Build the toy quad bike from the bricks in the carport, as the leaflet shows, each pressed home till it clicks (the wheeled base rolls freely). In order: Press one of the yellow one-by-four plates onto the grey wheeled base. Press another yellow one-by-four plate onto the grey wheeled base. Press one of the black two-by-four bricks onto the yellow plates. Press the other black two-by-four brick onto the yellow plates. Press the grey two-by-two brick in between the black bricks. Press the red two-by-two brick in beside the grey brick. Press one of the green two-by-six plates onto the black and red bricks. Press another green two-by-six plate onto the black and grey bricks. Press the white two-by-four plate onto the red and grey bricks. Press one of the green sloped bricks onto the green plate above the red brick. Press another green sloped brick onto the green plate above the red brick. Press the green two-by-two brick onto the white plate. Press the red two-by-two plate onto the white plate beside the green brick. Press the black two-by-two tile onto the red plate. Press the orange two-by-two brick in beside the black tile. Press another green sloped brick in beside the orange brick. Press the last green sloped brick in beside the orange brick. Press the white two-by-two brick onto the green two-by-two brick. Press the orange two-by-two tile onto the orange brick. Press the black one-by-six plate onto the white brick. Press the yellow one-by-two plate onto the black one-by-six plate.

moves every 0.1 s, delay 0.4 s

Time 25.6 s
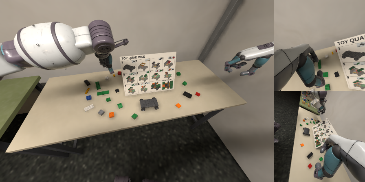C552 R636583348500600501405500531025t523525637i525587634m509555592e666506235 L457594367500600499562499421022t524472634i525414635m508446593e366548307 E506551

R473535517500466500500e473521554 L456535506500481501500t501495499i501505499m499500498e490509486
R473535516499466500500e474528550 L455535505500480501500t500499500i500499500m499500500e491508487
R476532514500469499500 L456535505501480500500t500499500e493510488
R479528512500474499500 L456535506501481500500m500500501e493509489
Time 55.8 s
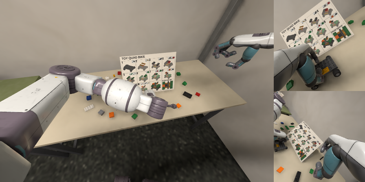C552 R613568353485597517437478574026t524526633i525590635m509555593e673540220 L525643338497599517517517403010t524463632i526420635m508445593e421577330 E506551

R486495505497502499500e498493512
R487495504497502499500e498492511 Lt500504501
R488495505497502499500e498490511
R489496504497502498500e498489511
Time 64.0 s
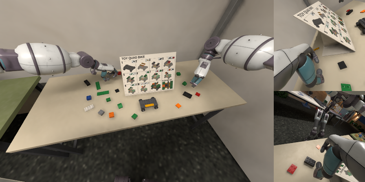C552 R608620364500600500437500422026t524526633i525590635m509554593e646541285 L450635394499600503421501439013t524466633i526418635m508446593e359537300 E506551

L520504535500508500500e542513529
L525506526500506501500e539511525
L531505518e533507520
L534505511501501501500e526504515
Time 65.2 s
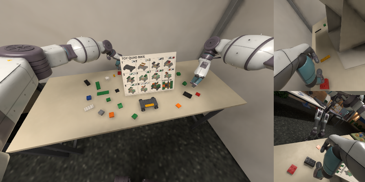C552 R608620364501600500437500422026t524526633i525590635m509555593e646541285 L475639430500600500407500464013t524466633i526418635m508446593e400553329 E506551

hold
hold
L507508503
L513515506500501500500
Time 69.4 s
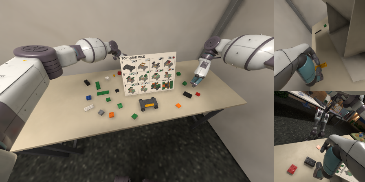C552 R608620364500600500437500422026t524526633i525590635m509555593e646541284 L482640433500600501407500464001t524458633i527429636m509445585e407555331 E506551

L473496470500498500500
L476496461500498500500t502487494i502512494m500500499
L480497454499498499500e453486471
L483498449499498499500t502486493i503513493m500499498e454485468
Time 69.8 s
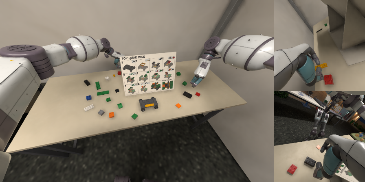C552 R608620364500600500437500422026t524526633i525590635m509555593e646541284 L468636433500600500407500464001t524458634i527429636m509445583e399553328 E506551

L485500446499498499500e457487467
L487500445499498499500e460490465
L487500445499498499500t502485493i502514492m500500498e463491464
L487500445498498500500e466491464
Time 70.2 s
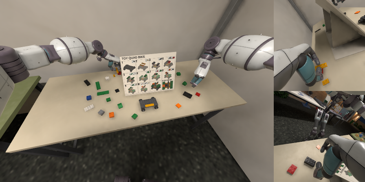C552 R609620364500600500437500422026t524526633i525590635m509555593e646541285 L458635418500600500408500461001t524458634i527429636m509445582e380548318 E506551

L487501445498498500500e467492462
L488500446499497499500e469494461
L489500445499497499500e471495460
L491500445498496499500e475496462
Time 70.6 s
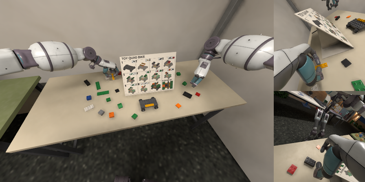C552 R608620364500600500437500422026t524526633i525590635m509555593e646541285 L452635396501600500409501458001t525458634i529429636m509444580e363543303 E506551

L498500446497493499500e478497464
L508501448497489499500e483498470
L520501457496486499500e490502482
L529500468496484498500e497509494
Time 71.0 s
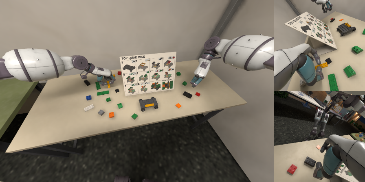C552 R608620364500600500437500422026t524526633i525590635m509555593e646541284 L447635374501600500411501454000t525457634i531429636m509444579e350540287 E506551

L536500478495481498500e502518504
L543501486495479498500e510526516
L549500492495477498500e518528528
L553500497495476498500e526524539
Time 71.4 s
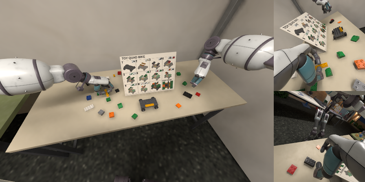C552 R608620364500600500437500422026t524526633i525590635m509555593e646541285 L449635353503600497418500442000t525457634i531429636m509445579e343540276 E506551

L556500499495475499500e535522548
L557499500494475499500e543521552
L557500500494475500500e549520554
L557501500493475500500e555521553
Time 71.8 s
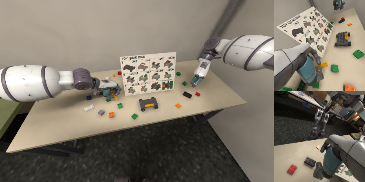C552 R609620364501600500437500422026t524526633i525590635m509554593e646541285 L466635346507599491438497421000t525457634i531429636m509444579e346549281 E506551

L557501500493475501500e561521551
L557502499493476501500e567519548
L556504499493476502500e568518543
L551509499493478502500e566520535
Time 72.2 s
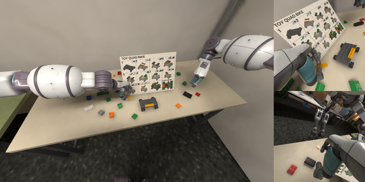C552 R608620364501600500437500422026t524526633i525590635m509555593e646541284 L489635345512598486469490405000t525457634i531429636m509444579e362557301 E506551

L542513500494482502500t502486493i499515491e556519525
R500500500 L523519500496490502500e533515512
L507518500e513510503
L499511500e501505499
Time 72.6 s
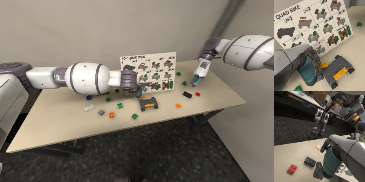C552 R608620364501600500437500422026t524526633i525590635m509555593e646541285 L512636344517597481503480402000t525457634i531429636m509444579e388566320 E506551

L499504499t504484492i502514492e499502499
hold
hold
L500501502500501498500
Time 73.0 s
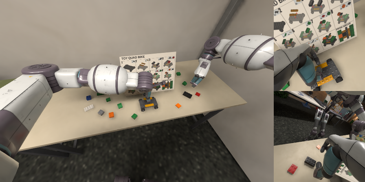C552 R608620364500600500437500422026t524526633i525590635m509555593e646541284 L523642344518596478520475405001t525458635i528429636m509444579e403572326 E506551

L499502503499502496500
L498503503
L499503501
L500503500
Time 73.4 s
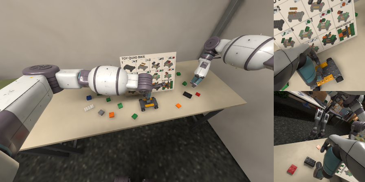C552 R608620364500600500437500422026t524526633i525590635m509555593e646541285 L523643344518596479520475405001t526458635i528429636m509444579e403573325 E506551

L500504500
L500503499
L500501498
L501501497
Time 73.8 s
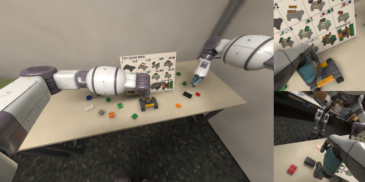C552 R609620364501600500437500422026t524526633i525590635m509555593e646541285 L523644345521595477517473405001t526458635i528429636m509444579e401573324 E506551

hold
L501501500
L500501501
L500501500
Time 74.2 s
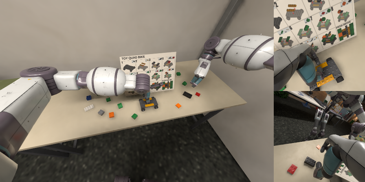C552 R609620364500600500437500422026t524526633i525590635m509554593e646541285 L523645345521595477517474405001t526459635i528429636m509444579e401574324 E506551

L500501499
L500501498503500501500
L500501498507500501500t501484491i502513493
L501501498509500502500e504500502
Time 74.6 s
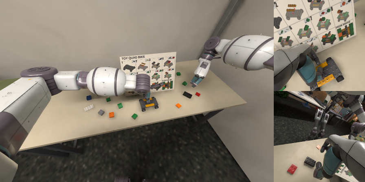C552 R609620364500600500437500422026t524526633i525590635m509555593e646541285 L523645344521595477517473405001t527459635i528429636m509444579e401574324 E506551

L501501498509500502500
L501501498508500501500
L500502499506500501500
L500502500504500501500
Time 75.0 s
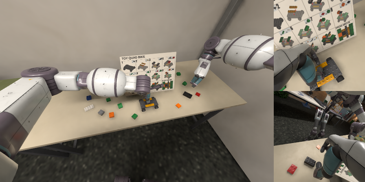C552 R609620364500600500437500422026t524526633i525590635m509555593e646541284 L523645344521596482518478404001t527459635i528429636m509444579e401574324 E506551

L500503501
L499504501
L499505501
L499506501
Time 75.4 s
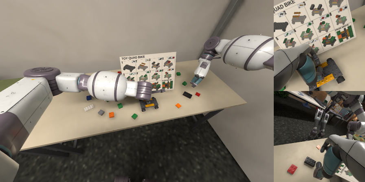C552 R609620364500600500437500422026t524526633i525590635m509555593e646541285 L523645344519598492518489402001t527458635i529429636m509444579e402575324 E506551

hold
L499503501
hold
L500502501
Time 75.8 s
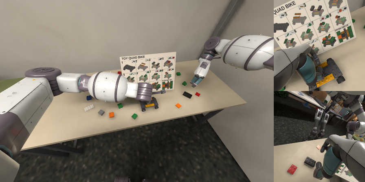C552 R609620364500600500437500422026t524526633i525590635m509555593e646541285 L523645344519598494518491402001t527459635i529429636m509444579e403575325 E506551

hold
hold
hold
Lt500489494i501509495
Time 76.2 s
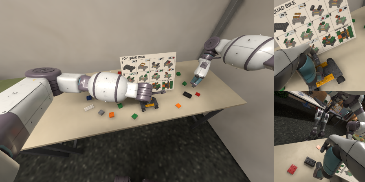C552 R609620364500600500437500422026t524526633i525590635m509555593e646541285 L523645344519598494518491402001t527459635i529429635m509444579e403576325 E506551

L500501500t500497499i500503499
Lt500501500i500499500
L501500500
L500497500t500502500i500498500
L500493501e500494502
L500491501502500501500t499503500i499495500m500501503e502492504
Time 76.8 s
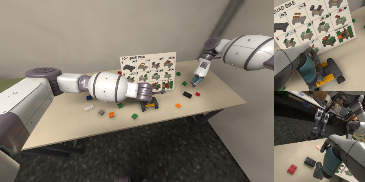C552 R609620364500600500437500422026t524526633i525590635m509554593e646541285 L523645344518598494518491402001t527459635i529429636m509444579e403576325 E506551

L500493502503500502500t498505499i498492500m500500507
L501497502504500504500t498504499m500500507
L501498504506500506500t498502499m500500508
L501498504506500506500i499499500m500500507
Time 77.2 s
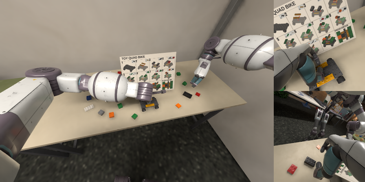C552 R609620364500600500437500422026t524526633i525590635m509555593e646541285 L523644344518598494518491402004t527460635i529428636m509444579e403575325 E506551

L501498504506499506500t499499500m500501505
L501499503506499506500m500500503
L501499503506500506500
L501499504506500506500
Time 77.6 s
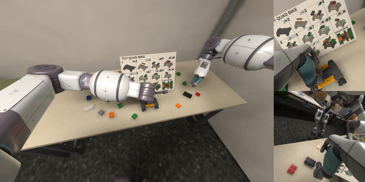C552 R609620364501600500437500422026t524526633i525590635m509555593e646541285 L523642345513599500518497402011t525464634i527420636m509445587e406573327 E506551

L501499504506499506500
L501499503506499506500
L501499502505500505500e512495505
L500500501
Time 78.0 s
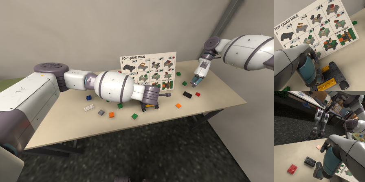C552 R609620364501600500437500422026t524526633i525590635m509555593e646541285 L523641347505600508519507402010t524464634i526420635m509446592e411572329 E506551

hold
hold
hold
L500502500
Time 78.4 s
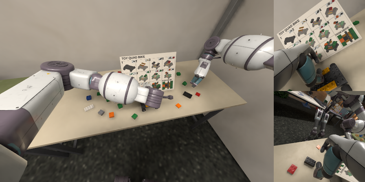C552 R609620364501600500437500422026t524526633i525590635m509555593e646541285 L523641349498599516518516403010t524464634i526420635m509445593e417571331 E506551

L499504501
L499506501
L499507501
L500507500
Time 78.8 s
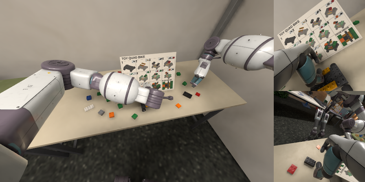C552 R609620364501600500437500422026t524526633i525590635m509555593e646541285 L523641349497598517518517403010t524464634i526420635m509445593e417571331 E506551

L500509500
L500511501t500502501
L499513501
L499514501t501503503
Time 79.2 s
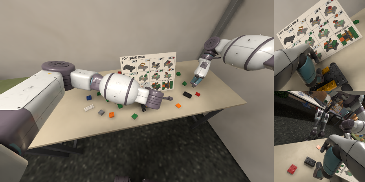C552 R609620364501600500437500422026t524526633i525590635m509555593e646541285 L523643350497598517518517403010t524463632i526420635m509445593e417572331 E506551

L498515501t501504504e502504500
L498515502t501506505
L498514502t501507506
Lt501508507
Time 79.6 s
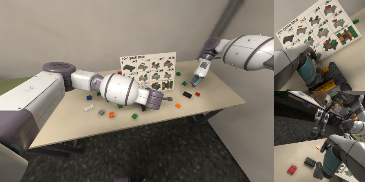C552 R609620364500600500437500422026t524526633i525590635m509555593e646541285 L523644350497599517518517403007t524461629i526420635m509445593e417573331 E506551

Lt501509508
L498511502t501510509
L498508502t501511509
L498506502t501512509
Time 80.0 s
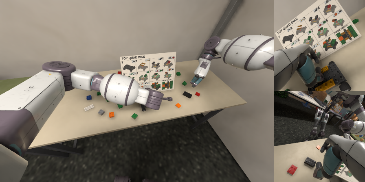C552 R609619364501600500437500422026t524526633i525590635m509555593e646541285 L523644350498599516518516403006t524459628i526420635m509445593e417573331 E506551

L499505501t501512509
L499503500t501512508
L500503499t501512507
L500503499
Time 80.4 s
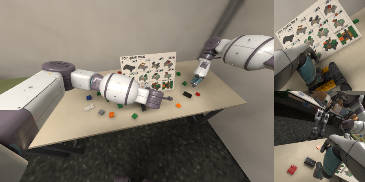C552 R609620364501600500437500422026t524526633i525590635m509555593e646541285 L523643350498599516518516403008t524461631i526420635m509445593e417572331 E506551

hold
Lt500509503
Lt500508502
Lt500507501
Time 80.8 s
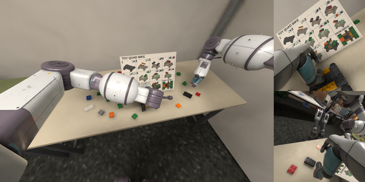C552 R609620364501600500437500422026t524526633i525590635m509555593e646541285 L523642350497599516518517403011t525464636i526420635m509445592e417572331 E506551

hold
Lt499505501
Lt499504501
Lt499503501
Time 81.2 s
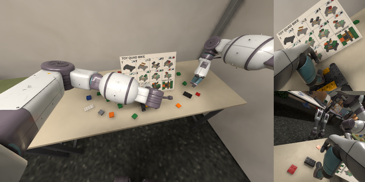C552 R609620364501600500437500422026t524526633i525590635m509555593e646541285 L523642350497599516518517403013t525466636i526420635m509445592e417572331 E506551

Lt500503500
Lt500502500
Lt501501500
Lt501500499
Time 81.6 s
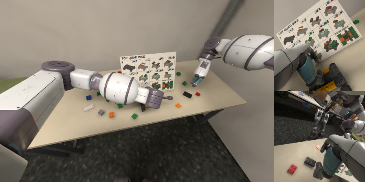C552 R609620364501600500437500422026t524526633i525590635m509555593e646541285 L523642350497599516518517403014t524467635i526420635m509445593e417572331 E506551

L500501500t501506500i499495500
L500498501t501511502i499491499
L500494501t501512501i499491499
L500490501t500508500i499495500e499492502
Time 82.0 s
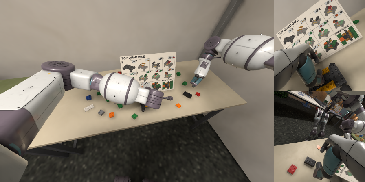C552 R609620364501600500437500422026t524526633i525590635m509555593e646541285 L523642350497599517518517403014t524467633i526420635m509445593e417572331 E506551

L494487500500501500500t500500499e492488501
L484484499499503500500t499496499e479485497
L469487498498506501500e461484491
L455490499498508501500t500497500e445480483
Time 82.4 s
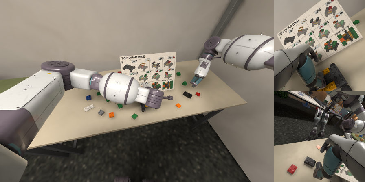C552 R609620364500600500437500422026t524526633i525590635m509555593e646541284 L523641350497599517518517403029t525478634i525411635m509445593e417572331 E506551

L445496499498510501500e434480474
L442498499498511501500e430479467
L442500498498511501500e430480461
L442500498498511501500e432479455
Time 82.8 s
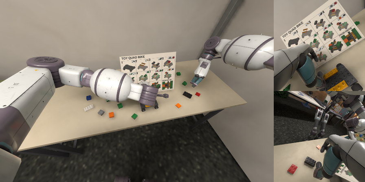C552 R608620364500600500437500422026t524526633i525590635m509555593e646541284 L514635350497599516512516402027t524475633i525410635m509445593e409566330 E506551

L442500498497511501500e434480449
L441500499497511501500e438481444
L441500501498512501500e443482440
L441500504498512501500e450482439
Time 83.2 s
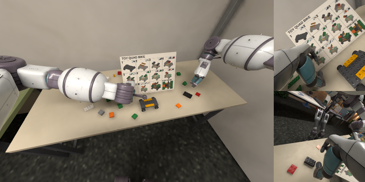C552 R609620364500600500437500422026t524526633i525590635m509555593e646541284 L491635349498599514497514401026t524474633i525410635m509445593e382558318 E506551

L442500508498511500500e457482440
L443500513497511500500
L444500518497512500500
L445500522498512500500
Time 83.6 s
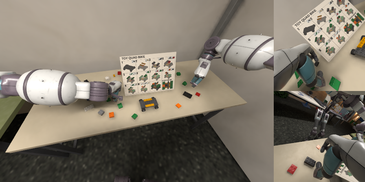C552 R609620364500600500437500422026t524526633i525590635m509555593e646541284 L467635349498599511480510403026t524474633i525410635m509445593e357550296 E506551

L447500526498511500500
L449501529498511501500
L451500533498511500500e495491489
L452500535498510500500e499491498
